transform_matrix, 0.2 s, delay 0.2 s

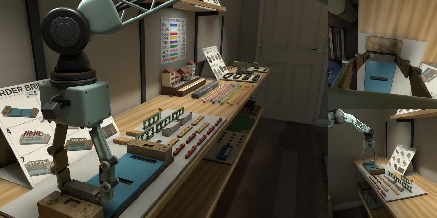R 886 618 86, 0 0 -100, 100 -1 0, 115. Camera 490 1019 430, 42 -86 -29, -90 -44 0
matrix: 0.014 1.000 -0.001 0.886 1.000 -0.014 0.002 0.618 0.002 -0.001 -1.000 0.086; gripper: 0.115

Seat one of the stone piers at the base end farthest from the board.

matrix: 0.015 1.000 -0.001 0.886 1.000 -0.015 0.002 0.622 0.002 -0.001 -1.000 0.082; gripper: 0.110
